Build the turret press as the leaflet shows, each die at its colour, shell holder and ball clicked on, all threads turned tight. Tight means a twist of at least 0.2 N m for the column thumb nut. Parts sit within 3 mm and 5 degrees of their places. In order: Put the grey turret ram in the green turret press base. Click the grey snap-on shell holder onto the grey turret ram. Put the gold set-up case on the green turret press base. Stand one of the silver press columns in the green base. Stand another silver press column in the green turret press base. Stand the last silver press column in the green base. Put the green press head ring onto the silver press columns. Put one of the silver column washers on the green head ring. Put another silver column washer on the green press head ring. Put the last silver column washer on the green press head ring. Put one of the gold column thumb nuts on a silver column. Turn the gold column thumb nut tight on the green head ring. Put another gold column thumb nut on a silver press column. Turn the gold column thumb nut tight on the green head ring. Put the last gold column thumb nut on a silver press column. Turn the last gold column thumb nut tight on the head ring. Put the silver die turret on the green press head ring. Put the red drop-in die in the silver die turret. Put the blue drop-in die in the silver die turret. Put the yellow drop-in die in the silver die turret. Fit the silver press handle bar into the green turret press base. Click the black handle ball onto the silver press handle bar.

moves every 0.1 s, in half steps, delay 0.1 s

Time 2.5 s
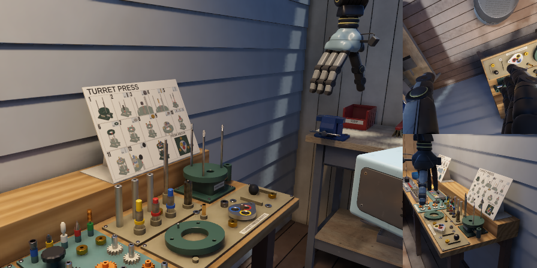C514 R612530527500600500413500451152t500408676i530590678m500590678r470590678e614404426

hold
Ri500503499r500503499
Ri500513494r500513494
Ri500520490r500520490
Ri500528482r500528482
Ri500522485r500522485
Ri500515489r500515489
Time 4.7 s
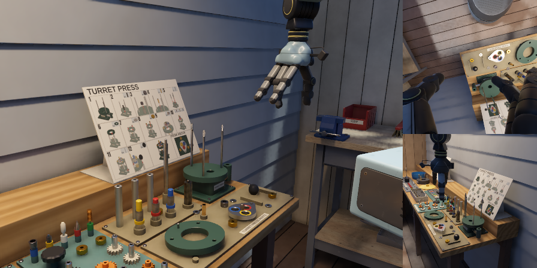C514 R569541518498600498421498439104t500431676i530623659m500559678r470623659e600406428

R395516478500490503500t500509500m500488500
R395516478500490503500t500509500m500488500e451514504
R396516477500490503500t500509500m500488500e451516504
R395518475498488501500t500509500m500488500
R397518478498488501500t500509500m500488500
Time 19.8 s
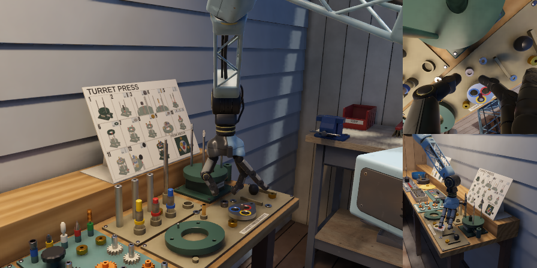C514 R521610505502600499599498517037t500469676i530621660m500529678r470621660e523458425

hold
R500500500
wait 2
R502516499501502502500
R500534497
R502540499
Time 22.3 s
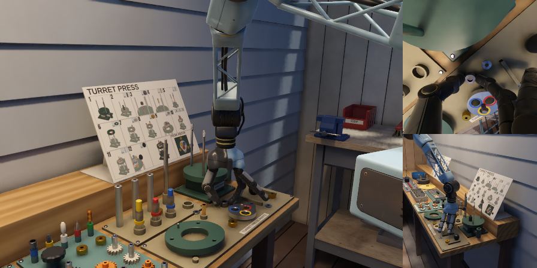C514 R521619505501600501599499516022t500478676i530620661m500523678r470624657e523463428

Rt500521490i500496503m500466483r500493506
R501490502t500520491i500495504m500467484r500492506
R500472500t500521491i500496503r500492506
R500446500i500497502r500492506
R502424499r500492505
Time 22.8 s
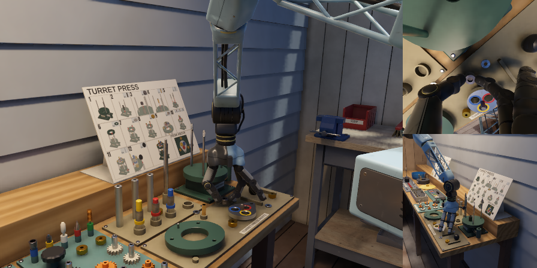C514 R521615505501600501599499516017t500479675i530611669m500520677r470613666e523462427

R501406502500502500500i500499501r500492505e507444465
R498394504500504500500r500492505
R495390511499506498500r500492505
R493390518499510498500r500492504
R492392526499516498500r500496502
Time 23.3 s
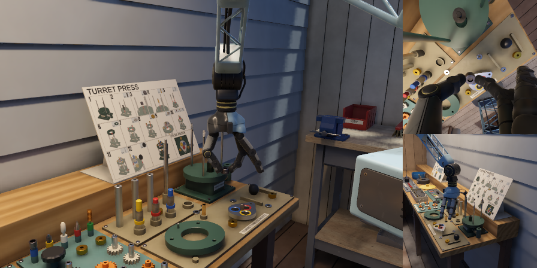C514 R520588506501600501599499512017t500479675i530608670m500520677r470602673e526446418

R488394534497522500500r500497501
R482402543497528500500r500497501
R480414554500534500500e498506504
R479434560500536500500e493520515
R476454559500536500500e493532528
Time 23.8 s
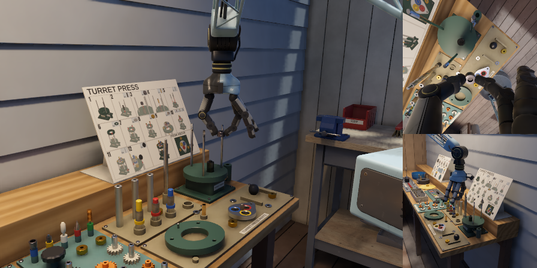C514 R517564516501600500600499491017t500479675i530608670m500520677r470596676e528440415

R476478562500538500500
R478504561500538500500
R478536555500534500500
R483572547501530502500
R489594533501520502500
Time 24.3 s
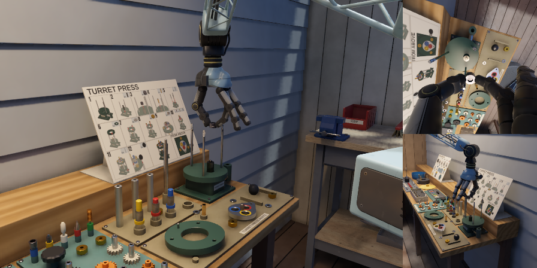C514 R510563533502600499589498455017t500479675i530608670m500520677r470595676e526453424

R496598515501508502500
R500584503e489546515
R502566499e490534507
R499544498501500502500e494524505
R500528500
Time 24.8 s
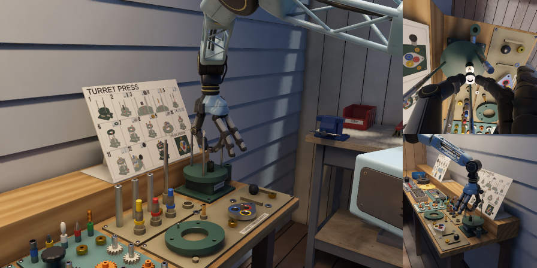C514 R509585536501600499586498449017t500479675i530608670m500520677r470595676e524468432

R500514500
R502508499
R502506499
R500504500
hold
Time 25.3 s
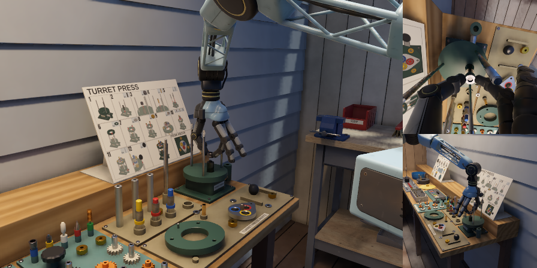C514 R509588536501600499586499449017t500479675i530608670m500520677r470595676e523470432

hold
hold
R501508502499500498500
R500514503
R500518503500500497500
R501514502
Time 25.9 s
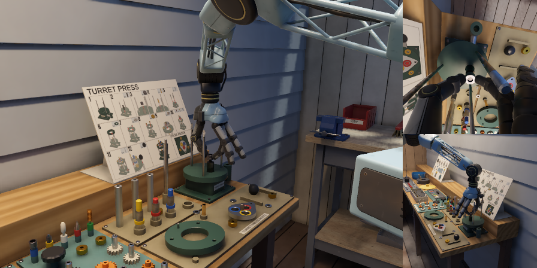C514 R509590536502600499586498449017t500479675i530608670m500520677r470595676e523472433

R502512499500500500500
R500514500
R500516500
R499520498
R500522500
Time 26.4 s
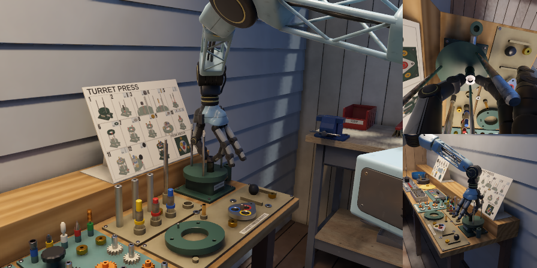C514 R509592536502600499586498449017t500480675i530608670m500520677r470595676e523474434

R500522500
R500518500
hold
R500512500
R500504500
R500500500
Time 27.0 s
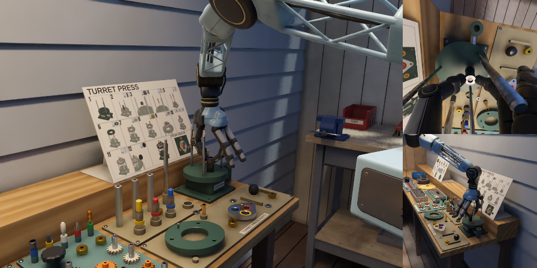C514 R509593536502600499586498449017t500480675i530608670m500520677r470595676e523475434

R500494500
R500490500
R500488500
R502484499
R502484499
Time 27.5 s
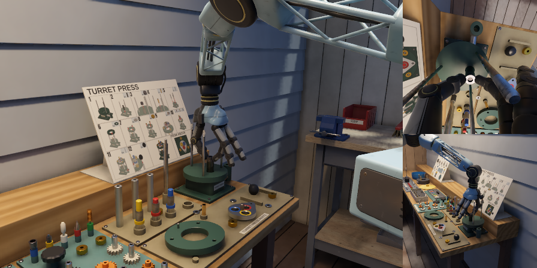C514 R509591536502600499586497449017t500480675i530608670m500520677r470595676e523473434

R500488500
hold
R500496500
hold
hold
R500506500
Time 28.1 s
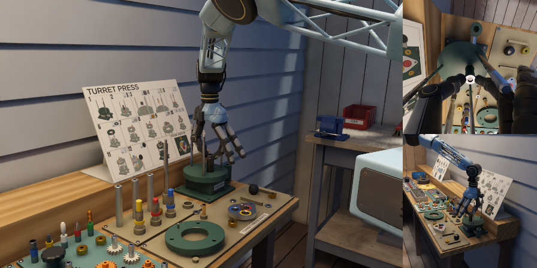C514 R509590536502600499586497449017t500480675i530608670m500520677r470595676e523472433

R500514500
R502514499
R500506500
hold
hold
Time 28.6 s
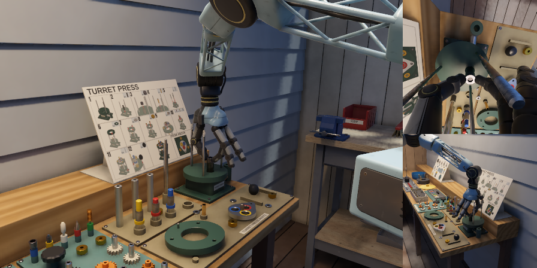C514 R509593536502600499586497449017t500480675i530608670m500520677r470595676e523474434

Rt500516494m500475490r500499500
Rt500505498m500491497r500499500
Rt500499500m500500501r500501500
Rm500501500r500501500
Rt500499500
R502496499m500500499
R502480499t500497500m500502499
R500462500t500492500i500505496m500506500r500509495
R500448500t500491500i500509494m500507500r500517491
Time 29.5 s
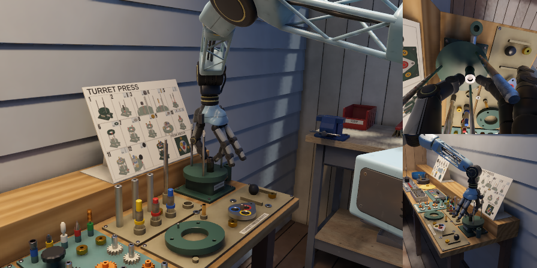C514 R509591536502600499586497449023t500477675i530608670m500523677r470596676e523473433

R502440499t500494501i500509493m500504501r500523486e501472487
R502424499t500497500i500512491r500517488
R499408498i500509493r500511491
R499400486499498498500i500507494r500507494
R498404467499496498500r500505496
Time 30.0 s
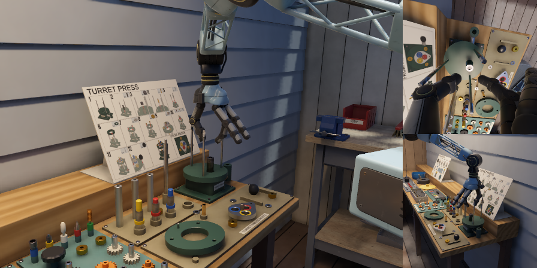C514 R509572536502600499586498449036t500469676i530621660m500529678r470619662e525463430

R493430436498490497500r500503497
R491462410496486495500i500503497m500501500e481446423
R489498397496486495500r500501499
R491522395496486495500
R491544400496486495500
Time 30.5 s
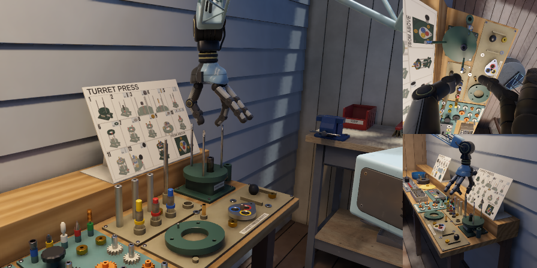C514 R508558518504600499590496457037t500469675i530622659m500529678r470624657e522447413

R492558407498486497500
R492570414499488496500
R493578423499488496500
R494588435498490497500e471528474
R496592446498492497500
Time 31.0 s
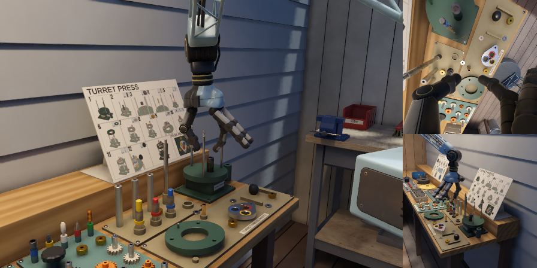C514 R505574494507600498595492469037t500469675i530622659m500529678r470625657e516444399

R496594461
R497588472500496500500
R501574484500498500500
R500554493
R499534498
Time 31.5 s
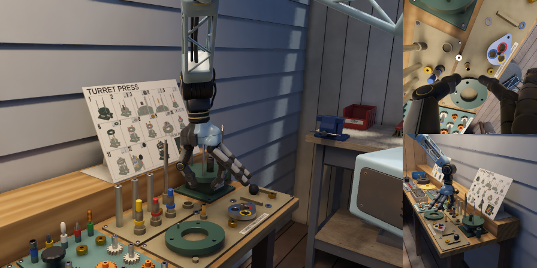C514 R504597484509600497596490474037t500469675i530622659m500529678r470625657e510454398

R500520500
R503512500
R500506500
R500504500
hold
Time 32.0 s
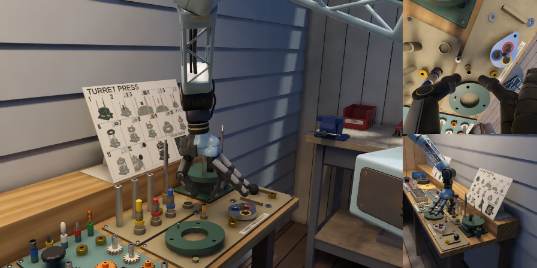C514 R504603484509600497596490473037t500469675i530622659m500529678r470625657e509458400

hold
hold
R503512500500498500500t500503500i500503498m500496500
R503524500t500504500m500495500
R503534500m500495500
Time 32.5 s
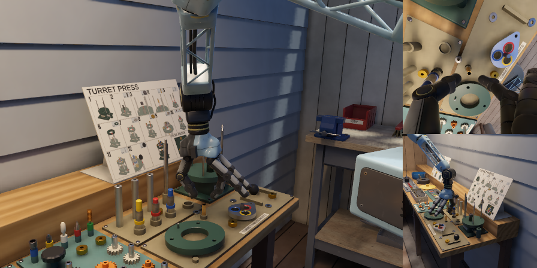C514 R504604484509600498596491474037t500469675i530623659m500529678r470625657e509458401

R500534500t500504500m500496500
R500530500t500502500i500500501m500496499r500499501e491526504
R500524500500500500500t500506499i500495504m500489497r500495505e492522503
R500516500t500501500i500500501m500499500r500501500
R500510500t500503499m500496499r500499500
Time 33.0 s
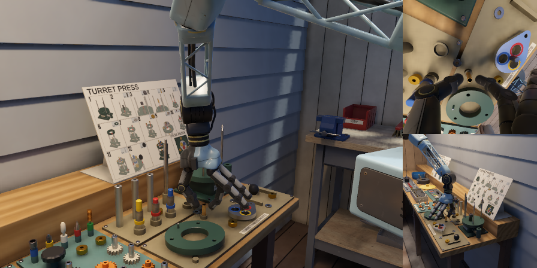C514 R505613484510600497596490474023t500474675i530624657m500521677r470624658e507464403

Rt500499501m500505502r500502498
Ri500504496m500504501r500502498
Ri500502498r500503497
Ri500502498r500505496
Rt500502500m500498500r500503497
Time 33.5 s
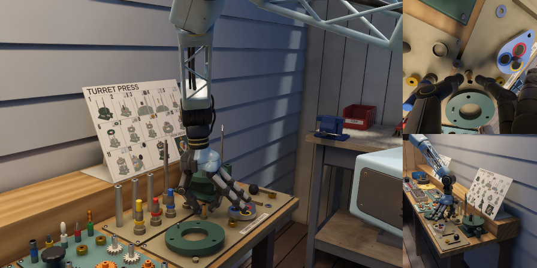C514 R504614484509600497596490474024t500475676i530622659m500522678r470621660e507465403

Rt500505500m500495500
Rt500505500
Rt500505500m500495500
Rt500505500m500495500
Rt500505500m500495500
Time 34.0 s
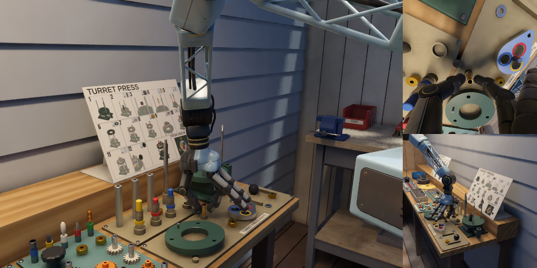C514 R504614484509600497596490474016t500479676i530622659m500518678r470624657e507465403

Rt500505500m500495500
Rt500502500m500498500
Rt500505498i500501499m500492497r500498502
Rt500510495i500497502m500483492r500493506
R500498500t500515493i500493505m500477488
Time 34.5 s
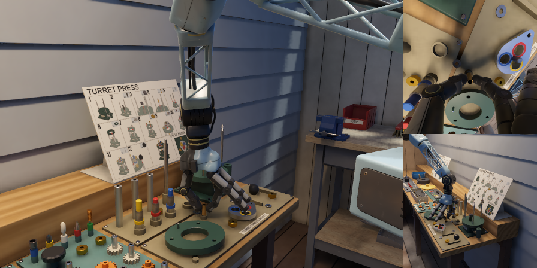C514 R504614484509600497596490474008t500483676i530622659m500515679r470624657e507465403

R500480500i500492506m500478489r500492506
R500458500i500495504m500478490r500492506
R502434503i500498502r500492506
R503416510r500492505
R502402523i500499501r500492505
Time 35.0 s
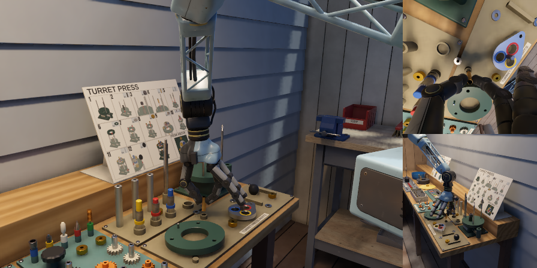C514 R504606484509600498596491474005t500484675i530609669m500513677r470613666e509459401

R504398536r500492505
R505400548r500492505e521466505
R507404557r500492505e519476513
R506410565
R506414572
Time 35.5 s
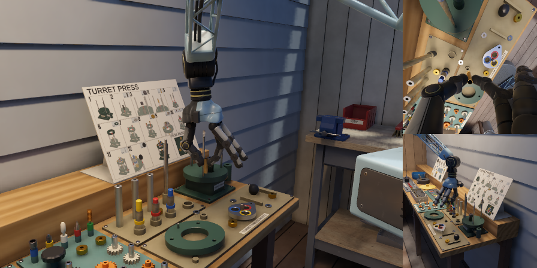C514 R506579494509600498596490474005t500484675i530607671m500513677r470601674e515448400

R508420579
R508428586500502500500i500501499r500500499
R510444595
R510464602
R510502599t500514494r500497501
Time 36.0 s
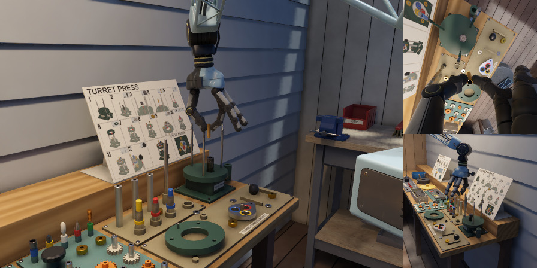C514 R508559516510600498596490473005t500484675i530604673m500513677r470597675e521447413

R508542589
R503576562e505572561
R502588536e497564540
R501580514e494548522
R501562504e494532512
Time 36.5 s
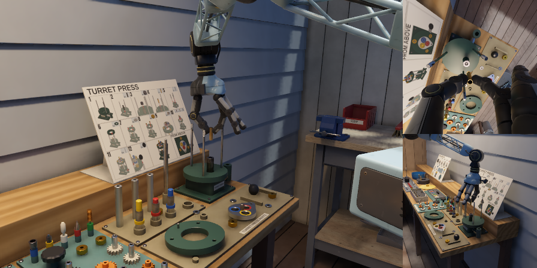C514 R510570536510599497596489473005t500484675i530603674m500513677r470595676e525464431

R500540500e495518504
R502524499e496510501
R502512499
R500506500
R499504498
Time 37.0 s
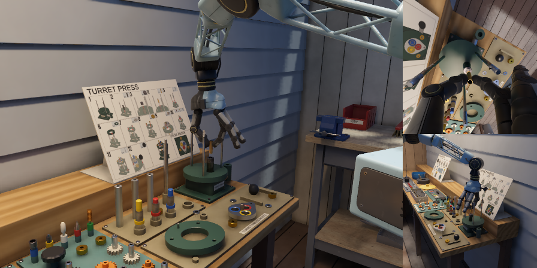C514 R510580536509600497596490473005t500484675i530603674m500513677r470595676e524469433

R499504498
R500502500
hold
hold
hold
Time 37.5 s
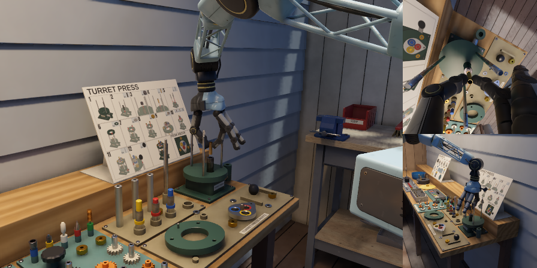C514 R510581536509600498596490473005t500484675i530603674m500513677r470595676e524469433

R500510500501502502500
R500520500502502503500
R502518499
R500510500
R500504500
hold
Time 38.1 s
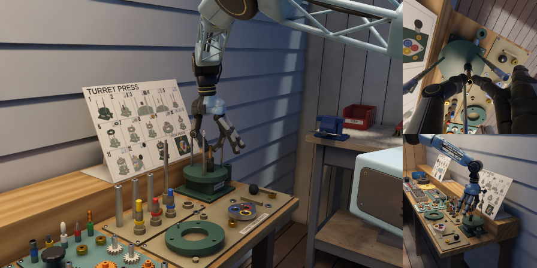C514 R510584536508600499596492472005t500484675i530603674m500513677r470595676e524470433

hold
hold
R500502500
R500504500
R500506500
R500506500
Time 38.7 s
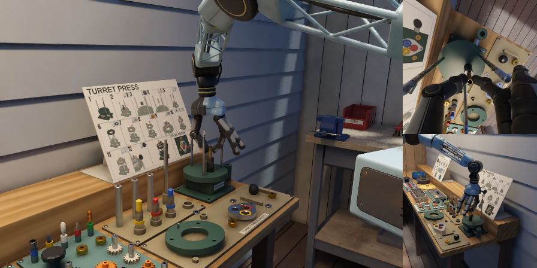C514 R510585536508600499596492472005t500484675i530603674m500513677r470595676e524471433

hold
R502502499
hold
hold
Rt500511496i500504498m500483493
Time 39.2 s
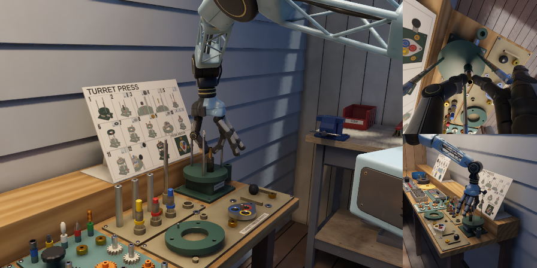C514 R510585536508600499596492472005t500484675i530603674m500513677r470595676e524471433

R500500500t500504499i500501499m500494498
Rt500499500i500499500m500501500
Ri500499501
Rt500499500
Rt500499500m500500499
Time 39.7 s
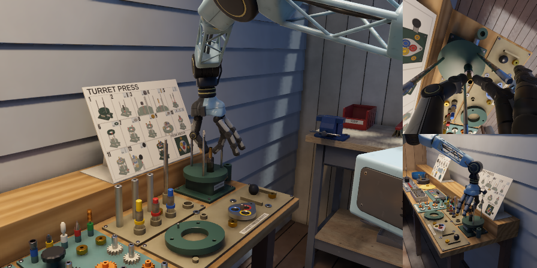C514 R510585536508600499596492472009t500483676i530603673m500515678r470595676e524471433

Rt500497500i500502499m500503500r500504498
Rt500492500i500508494m500508500r500512494
Rt500488500i500514490m500512501r500520489
R500496500t500490500i500511492r500520488
R500482500t500494500m500505500r500516489
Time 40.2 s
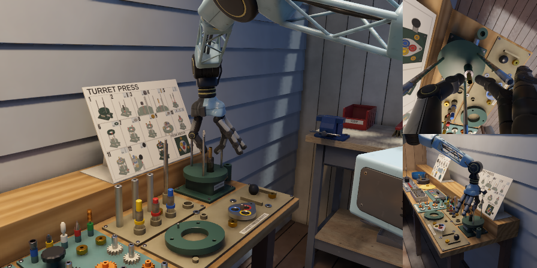C514 R510586536508600499596492472026t500474676i530610669m500524678r470609669e524471433

R500462500t500498500i500512490r500511491
R500438500i500509492r500507494
R498422497i500509492
R487412485i500505496
R472412471i500503497r500501499
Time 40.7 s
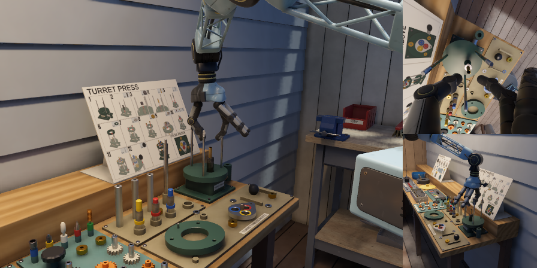C514 R509571536508600499596492472032t500471676i530619662m500526678r470624658e525464431

R453426455i500505496r500501499e484464455
R438448442e476476446
R426470433
R424486429499498498500
R425500428
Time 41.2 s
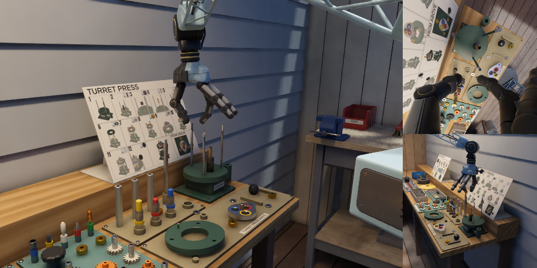C514 R494556522508600499596492472032t500471676i530624657m500526678r470625657e521454418

R425514428498498501500
R425526431
R429536433e467520458
R434550437
R439562443
